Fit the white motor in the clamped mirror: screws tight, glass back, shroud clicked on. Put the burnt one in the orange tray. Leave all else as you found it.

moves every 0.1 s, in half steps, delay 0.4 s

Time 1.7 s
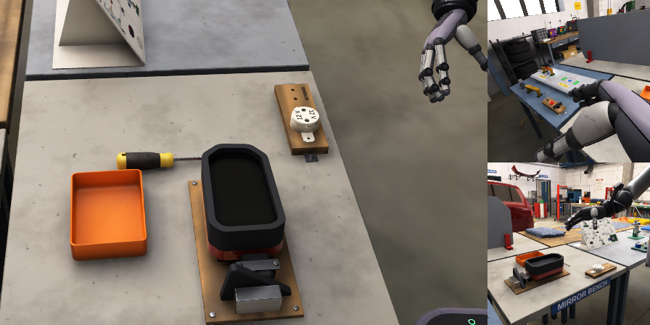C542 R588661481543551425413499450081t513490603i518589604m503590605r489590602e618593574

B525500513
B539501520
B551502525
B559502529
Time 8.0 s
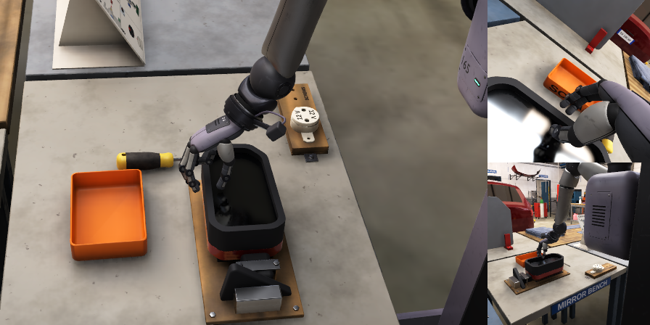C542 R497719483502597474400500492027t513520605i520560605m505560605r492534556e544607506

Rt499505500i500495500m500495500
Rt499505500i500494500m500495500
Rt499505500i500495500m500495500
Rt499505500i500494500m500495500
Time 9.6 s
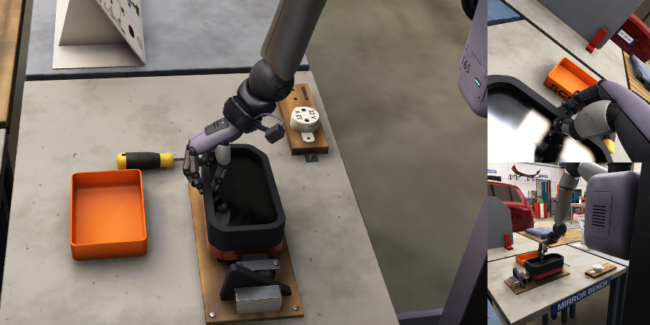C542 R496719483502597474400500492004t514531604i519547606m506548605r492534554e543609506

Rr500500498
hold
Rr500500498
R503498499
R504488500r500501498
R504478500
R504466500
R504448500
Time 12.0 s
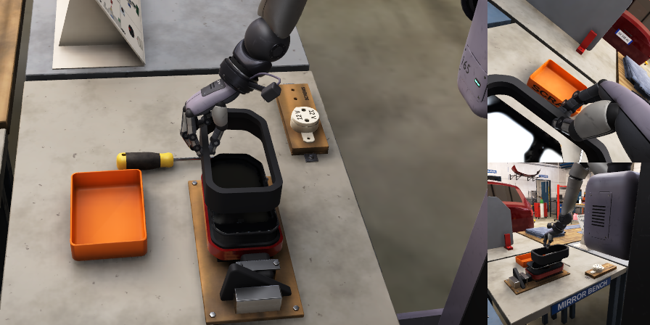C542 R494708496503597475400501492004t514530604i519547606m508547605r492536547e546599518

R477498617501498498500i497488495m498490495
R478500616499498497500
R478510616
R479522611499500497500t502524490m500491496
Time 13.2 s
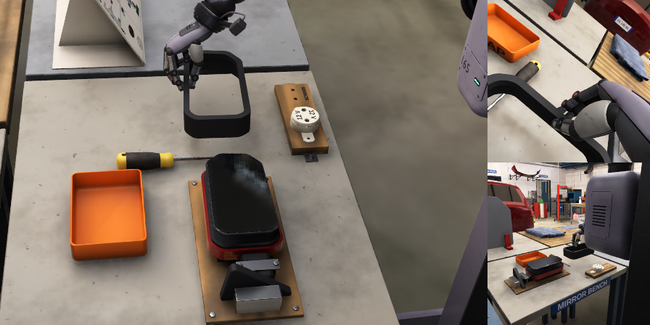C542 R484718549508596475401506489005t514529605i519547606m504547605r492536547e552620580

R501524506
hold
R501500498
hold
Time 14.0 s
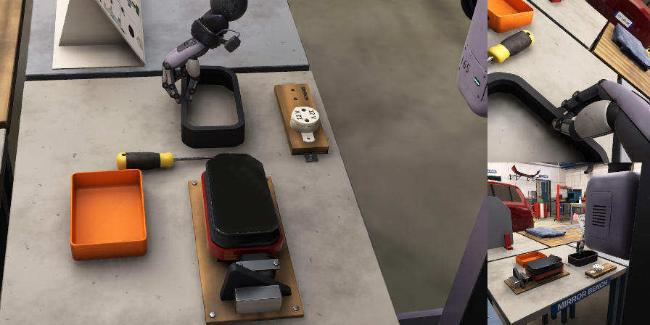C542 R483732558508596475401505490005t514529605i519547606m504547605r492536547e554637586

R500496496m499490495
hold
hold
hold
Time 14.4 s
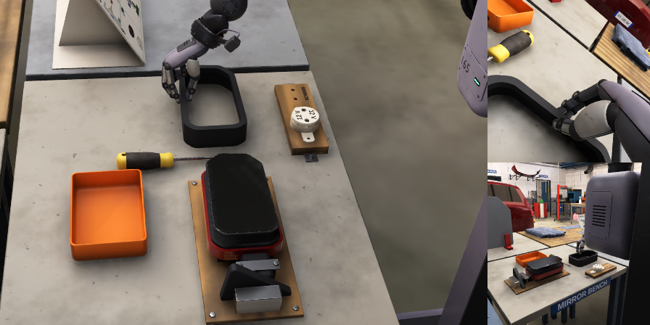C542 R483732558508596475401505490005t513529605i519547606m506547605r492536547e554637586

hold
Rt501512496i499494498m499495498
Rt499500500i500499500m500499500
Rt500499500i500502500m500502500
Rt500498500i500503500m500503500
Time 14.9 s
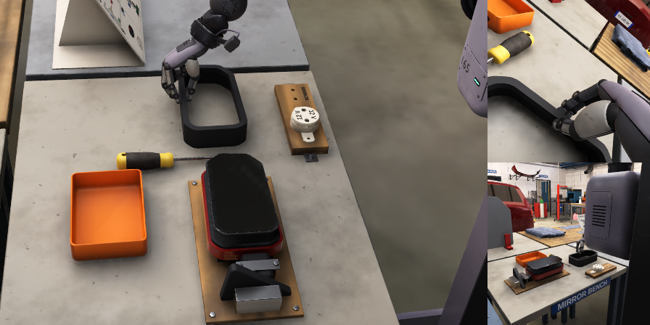C542 R482732558508596475401506490005t513529605i519547606m506547605r492536547e554637586

Rt500497500i500504500m500504500
Rt500494499i500509499m500507499r500499502
Rt500492499i500511499m500510499r500499504
Ri500508500m500508500r500499504
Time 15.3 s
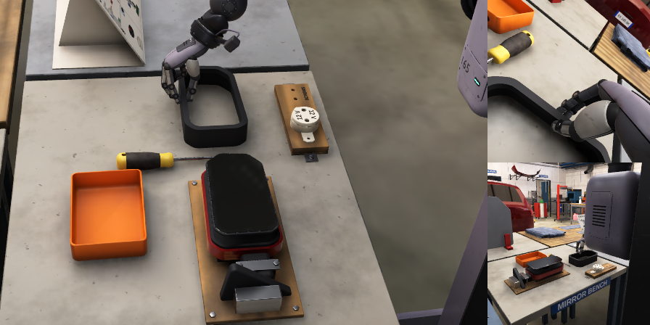C542 R482731558508596475401506490009t513527605i519548606m506549606r492536547e554637586

Rt500497500r500499505
Rr500499504
R502478497i501500500m499500500r500499504
R504444493
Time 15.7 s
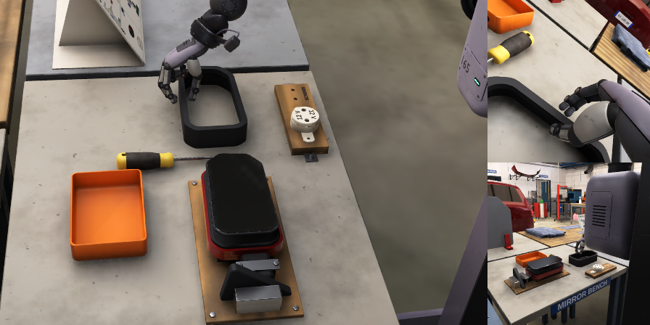C542 R482731558508596475401506490024t513521604i519558605m506557605r492535550e554637586

R504430490
R505448491e501452491
Re496468488
R501492498
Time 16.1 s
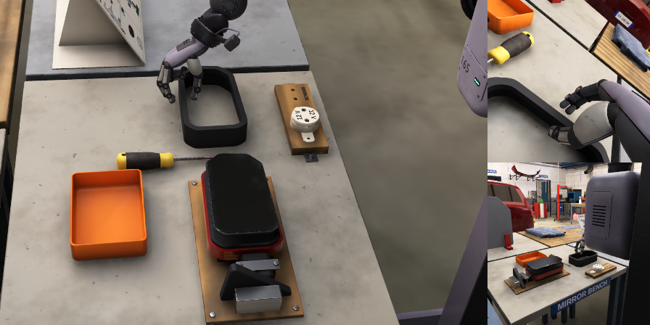C542 R482730558508596475401506490028t513519605i520560606m505560605r492534555e554637586

Re490484487
hold
Re488488485
hold
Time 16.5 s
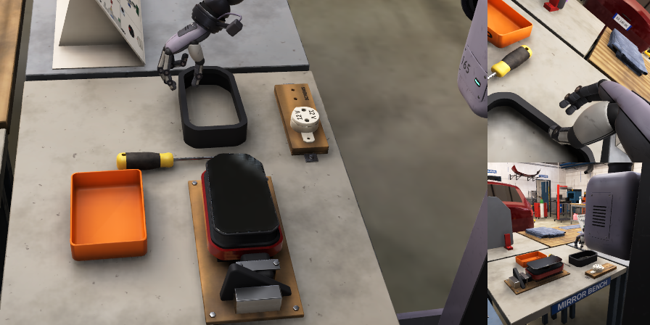C542 R483722557508596475401505490028t513519605i520560606m505560605r492534555e555628585

Re491490488
R507492481503500499500t500493500i500507500m500507500
R520478444504498500500t500485500i500515500m500515500
R535466409506498501500t500478500i500522500m500522500
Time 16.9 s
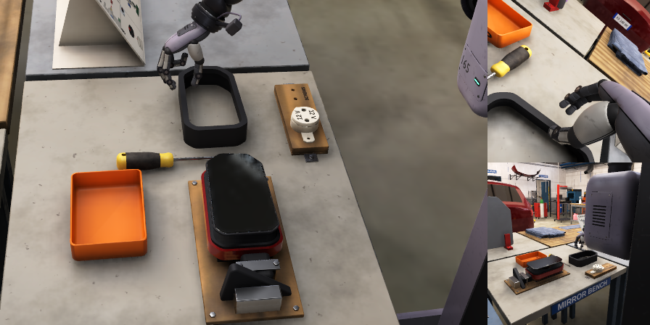C542 R483722557508596475401506490028t513519605i520560606m505560605r492534555e553626583

R544464384508498502500t500477499i499521499m500523500
R549466375510500504500t500484498
R551470372511500502500i500507498e474438416
R551472372509498501500e475444407
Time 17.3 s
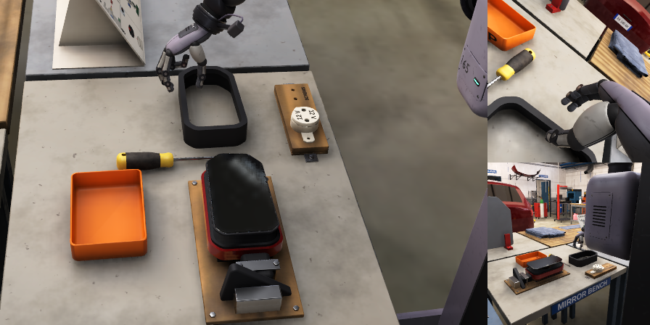C542 R484720552508597476401506489048t513509605i520570606m505570606r492534555e551623580

R550474369509498501500e479450398
R550474369509498501500
R550474369508498502500
R550472369510498504500
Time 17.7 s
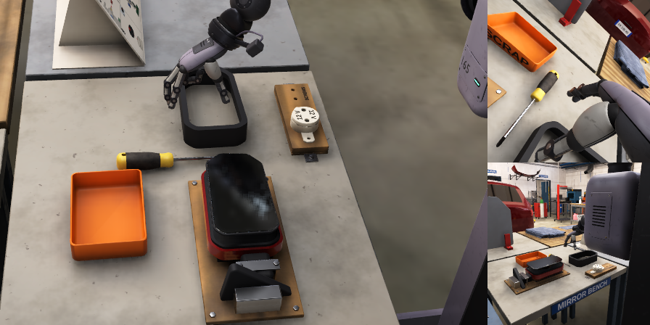C542 R492715532507598481401505489081t513490603i520588605m505589606r492534555e547611568

R550472369510498504500
R550472369511498502500
R552474370509498501500
R545478389506498501500
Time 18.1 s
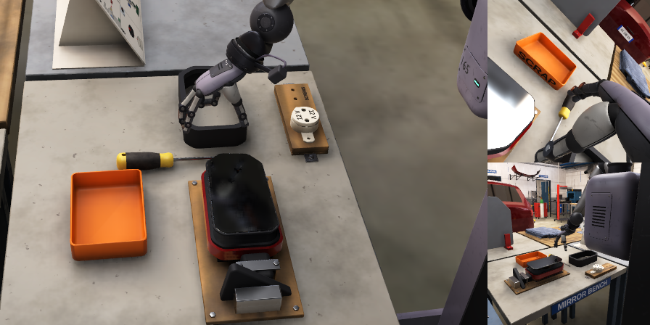C542 R499711510506599486401504488081t513490603i520589604m505589605r492534555e544602550

R530486429504498500500
hold
hold
hold
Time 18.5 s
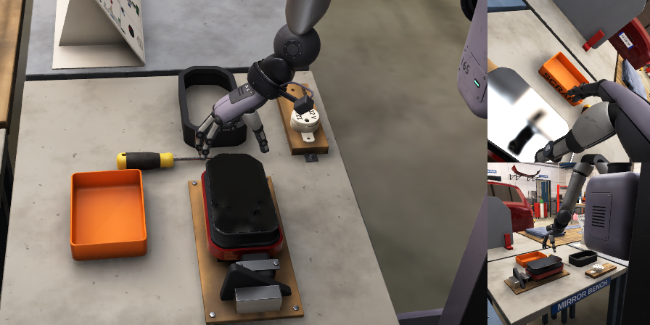C542 R507706488505600492401504488081t513490603i520589604m505589605r492534555e548596524

hold
hold
hold
hold
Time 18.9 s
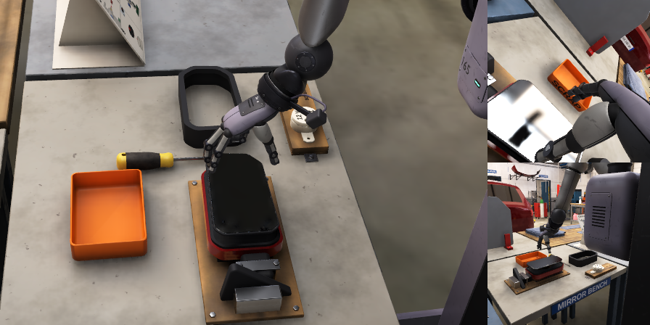C542 R510705482505600494401504487081t513490603i520589604m505589605r492534555e552594514

R502500501
hold
hold
hold
hold
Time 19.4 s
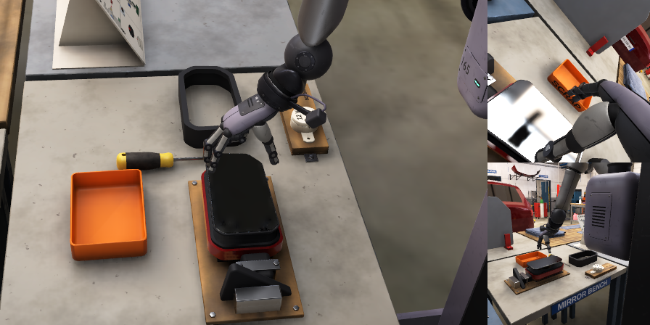C542 R510705482505600494401504487081t513490603i520589604m505589605r492534555e552594514

hold
Rt500498499i500503499m500502499r500500501
Rt500491496i499510495m500507496r499501511
Rt498485492i498517490m499514492r498518534
Rt500483489i498517488m498517489r497555538
Rt500487490i498512490m498513491r499572521
Rt501493493i499506494m499509493r500556501
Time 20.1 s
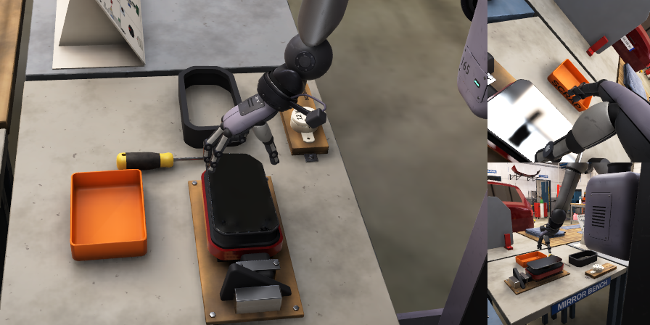C542 R510705482505600494401504487081t513489603i520590604m505590605r492533556e552594514

hold
Rr500512493
R500502500t500502502i500497503m500496503r500502500
R501528498i500499501m500498501
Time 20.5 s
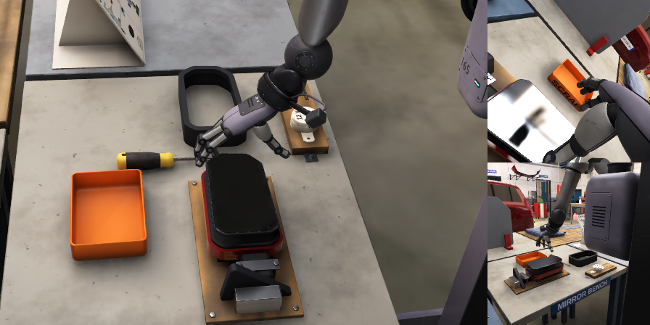C542 R510705482505600494401504487081t512470592i518608591m503608594r489592597e552594514

R501560498499500502500t500504503i500497502m500497501
R501582498t500502502m500499500
R500586500t500503501i500497502m500498501
R500574500t500505503i500496503m500497502
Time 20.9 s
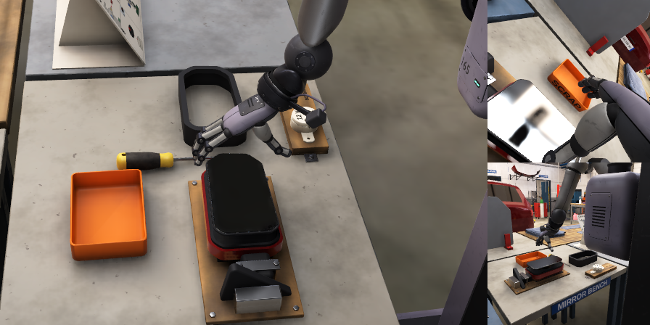C542 R510705482505600494401504487081t513470591i518609591m503609593r490608590e552594514

R503556499t500499500i500501500m500501500
R503532499t500501501i500499500m500500501
R503514499t500498499i500501500
Rt500501500i500498501
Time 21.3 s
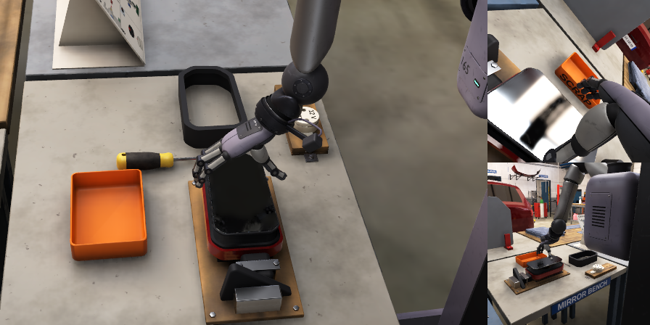C542 R509718482504600493401503487081t513473593i517606593m503607594r490606592e543603515

R501500498t500499500i500499501m500497502r500497502
Rt500504503i500495504m500495504r500495504
Rt500503502m500495504r500495504
Rt500503502i500496503m500495503r500495504
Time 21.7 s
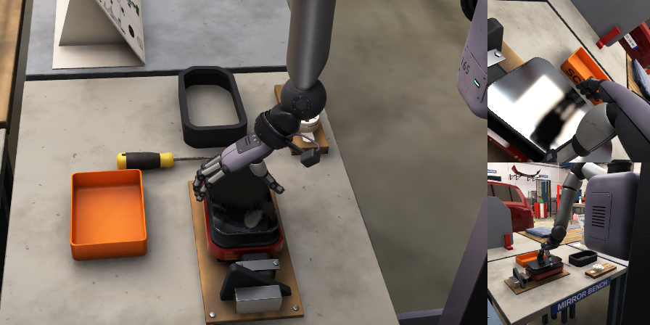C542 R510724482504600493401503487081t513474594i517605593m503606595r490606592e539610515

Rt500502502i500494504m500494504r500494504
Ri500494503m500495503r500494504
Rt500502501i500494503m500495503r500494503
Rt500503501i500495503m500495503r500494503
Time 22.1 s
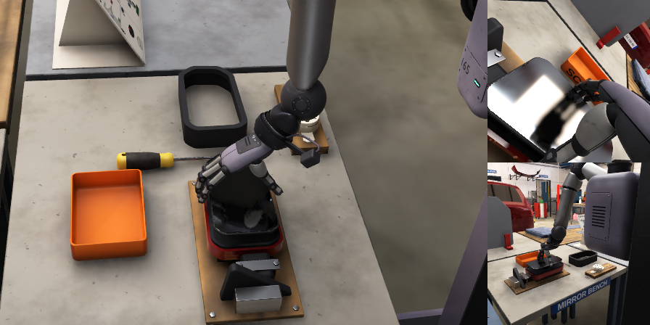C542 R509724482504600493401503487081t513477596i517601597m503601599r490602595e539610515

Rt500505502i500502499m500495503r500494503
Rt500504502m500495502r500495502
Rt500499500m500495502r499500500
Rm500495501
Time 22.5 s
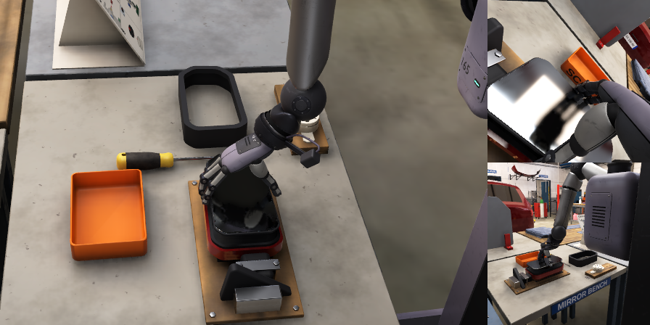C542 R509724482504600493401503487081t513479598i517595600m503595602r490594600e539610515

Rt499504501i500497501m500499500r500498500
Rt500511504i500494503m500498500
Rt500515504i500492503m500496500
Rt500512504m500494501
Rt499511503i500493502m500493501
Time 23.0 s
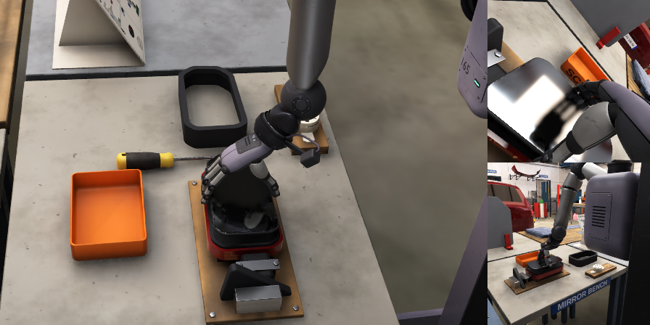C542 R509724482504600493401503487081t513481599i517597599m503590605r489593601e539610515

Ri500493503r500497501
hold
Rt498510503
hold
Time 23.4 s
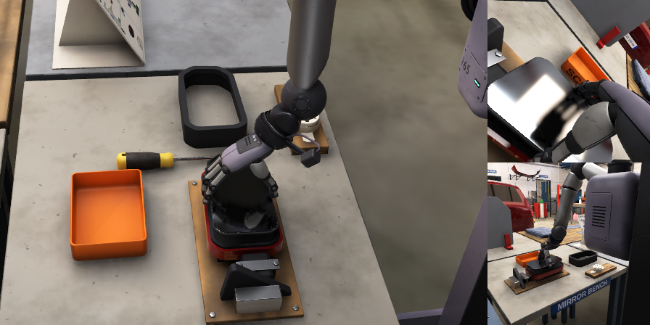C542 R510724482504600493401503487081t514485601i517595600m503590604r489593600e539610515

R500496500
R500488500
R500472500e510478506
R501452498e522458506
R503446499e527452505
R503458499e522466502
Rt497510502m501494501e512482500
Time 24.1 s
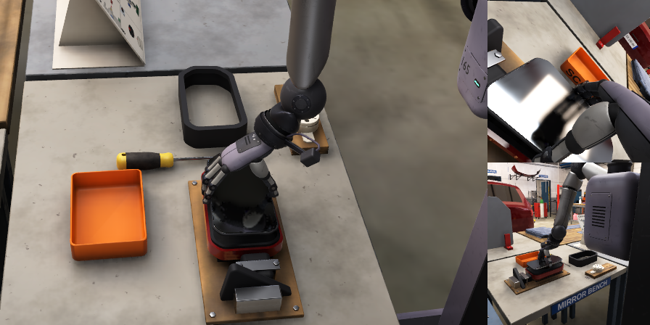C542 R509724482504600493401503487081t513484601i517595601m503590605r489592601e540610515

R501492498
hold
hold
R494500536500478500500t497508502m501493502r501496501
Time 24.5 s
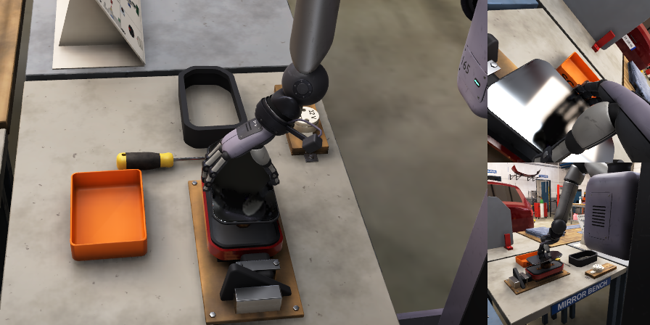C542 R509716482504600493401503487081t513484601i517595601m503590605r489592601e543603516

R487500574501454498500
R483502607499436497500
R483504619499430497500
R483504619499428497500
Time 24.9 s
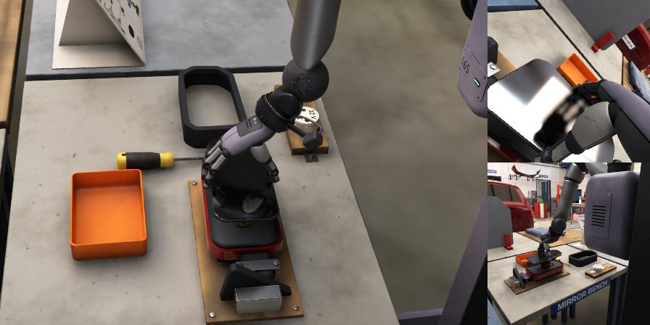C542 R509715482504600493401503487081t513485601i517595601m503590605r489593600e544603516

R483504616499428497500
R484502614501428498500
R484504617501430498500
R483504619501430498500
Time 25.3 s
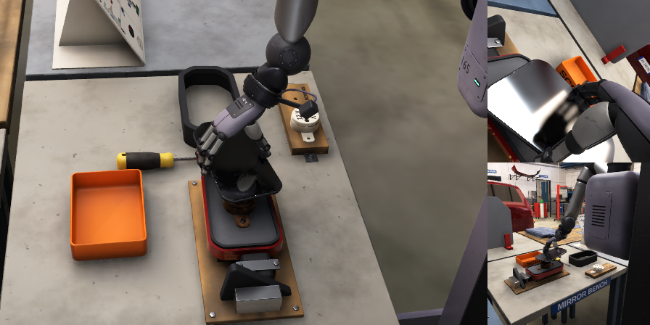C542 R507716497507600495409504458081t513484601i518595601m504590605r490592600e540604538

R483504619501430498500t499508502m500493501r499497501e546580601
R483504619499430497500e534574570
R484504614499430497500e519564542
R485512608499436497500
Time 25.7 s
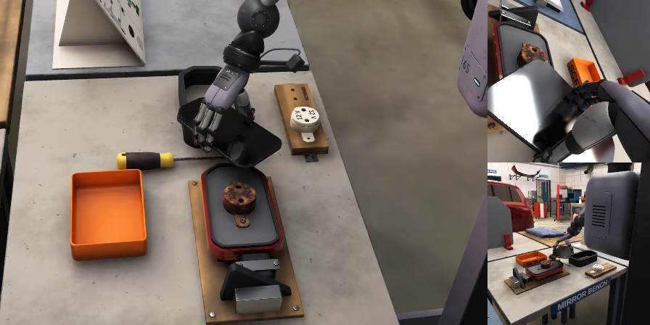C542 R504717516510599498435505425081t513484601i518595601m504590605r490592600e546614568

R488520600499442497500
R490530585501454498500i500494502r501496502
R490536569501464498500
R491540556501474498500
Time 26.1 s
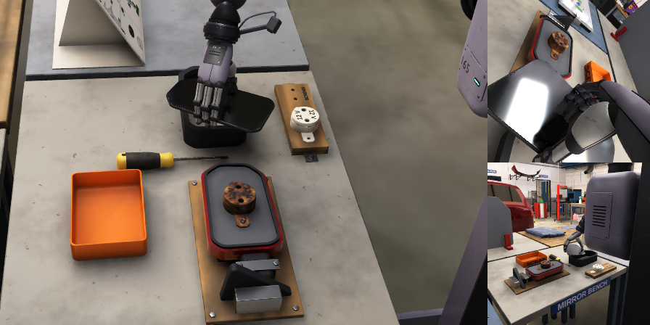C542 R501718536511599502470506405081t513484601i518595601m503590605r489592601e553626582

R494540548501480498500r500494502
R496528533500486500500
hold
R500502504502498501500
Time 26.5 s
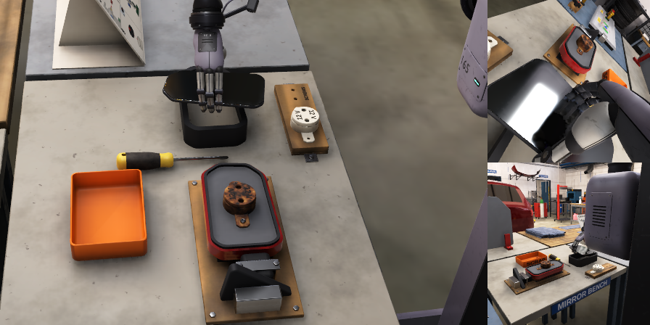C542 R499722552511599506499506400081t513484601i518595601m503590605r489592601e550634582

R501498498
hold
hold
R501500498
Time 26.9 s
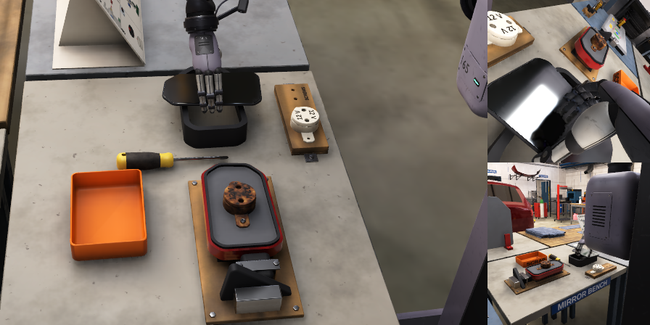C542 R498728559511599506509505401081t514484601i518594601m503590605r489592601e547640580

R501504498
R501508498t497509502r500493502
R501510498501498503500
R501510498
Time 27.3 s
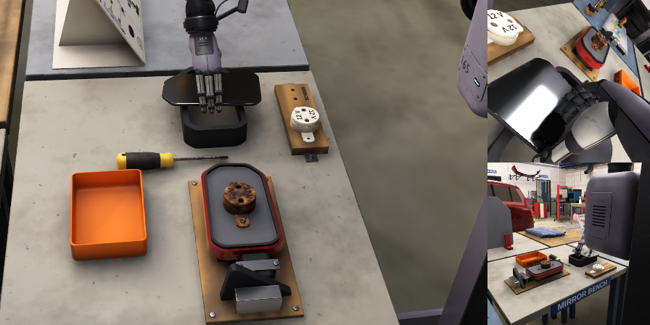C542 R498728559511599507508506401081t514484601i518594601m503590605r489592601e547640580

R501510498
R501510498501500503500
R501510498
R501508498501500503500
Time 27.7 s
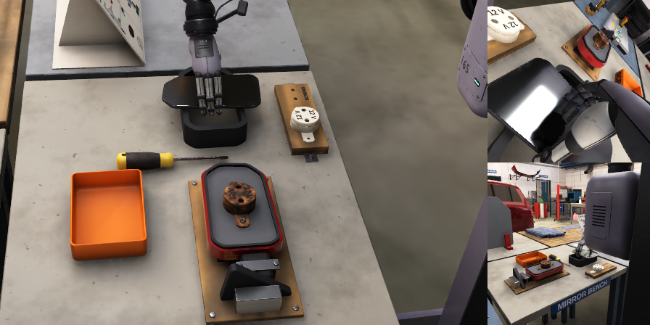C542 R498730559511599507509506401081t514484601i517594601m503590605r489592601e547640579

hold
R501498498500500500500
hold
hold
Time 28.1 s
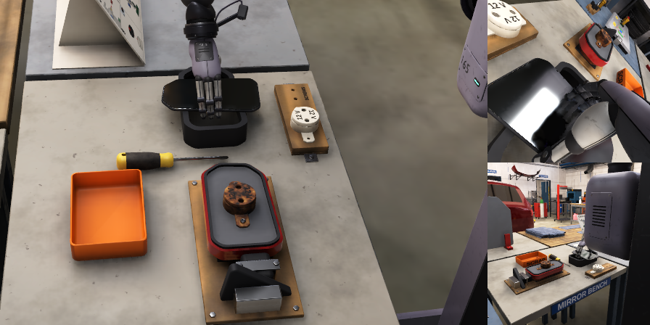C542 R498732559509599507509507401081t514484601i517595601m503589605r489591601e547641579

hold
hold
hold
Rt497506502i500496502m501495501r501496501
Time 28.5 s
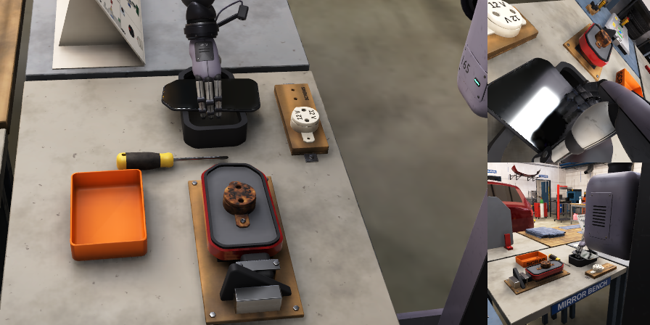C542 R498732559509599507509506401081t514484601i518595601m503589605r489591601e547642579

Rt499502500i500499500m500499500r500499500
Rt500499500i500501500m500501500r500501500
Rt500498499i500502498m500503499r500502499
Rt499497498i500504497m500503498r500503498
Rt501497498i500505497m500505497r500505497
Rt502492494i500511493m500513491r500510493
Rt499493495i500507496m500512492r500509494
Ri500503498m500509494r500508494
hold
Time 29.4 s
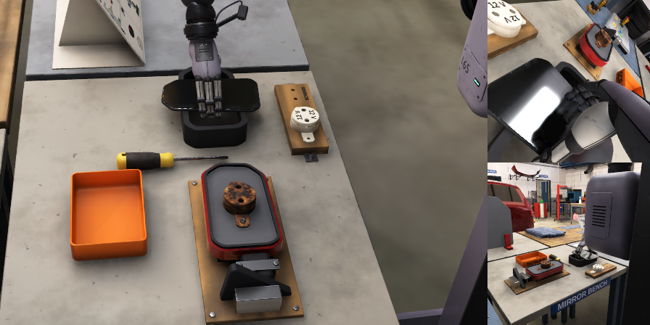C542 R498732559509599507509506401081t514481599i518597599m503592604r489594600e547642579

R501490498
R502464497
R500432493499500502500
R493408481498498508500
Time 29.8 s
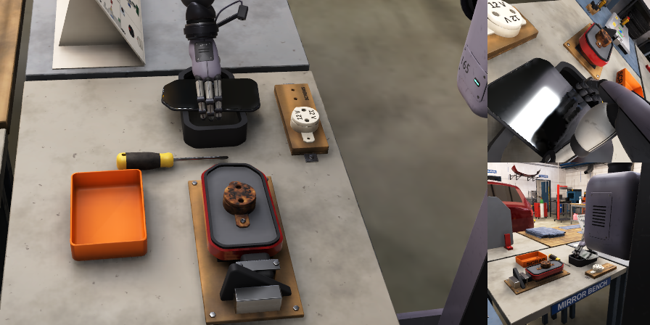C542 R498732559509599507509506401081t513473594i518606594m503604596r489604593e547642579

R489406472497498512500
R490432475498498511500
hold
R499488494
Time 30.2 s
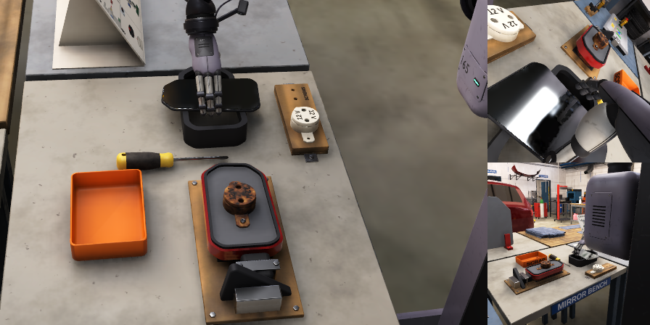C542 R497727558509599507509506401081t513473594i518605594m503606595r489606592e548639580

hold
hold
hold
Rt500502502i501498502m500499501r500498501
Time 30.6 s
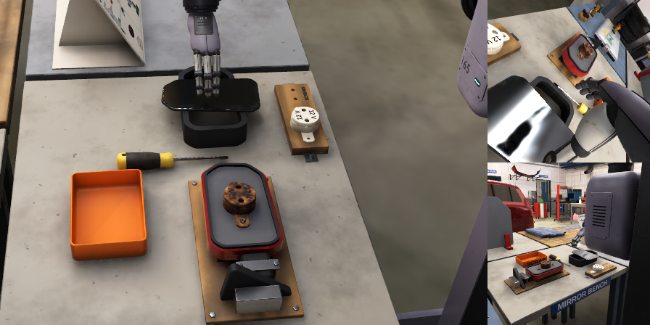C542 R495715555503600506510506401081t513473594i518605594m503606595r489606592e551632583

Rt500507505i501493506m501495504r500479507
Rt500512507i502488508m502489507r501442496
Rt501513507i502486508m502486508r502434473
Rt502510505i501490505m501489506r502453458
hold
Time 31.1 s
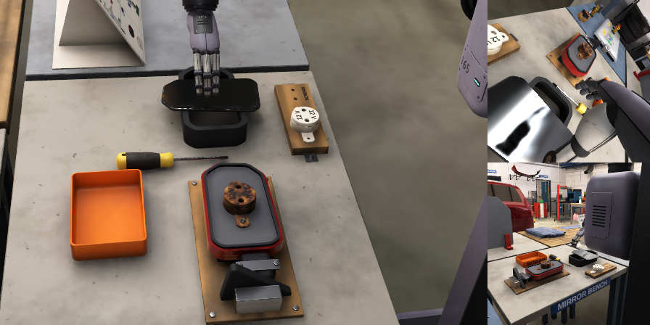C542 R495715555503600506510506401081t513474595i518604595m503605596r489605592e551632583

Rt499503501
Rr501500495
R498498492500500504500t499510501i500495501m500494500
R483500463496498514500t499517501i500488501m500487500
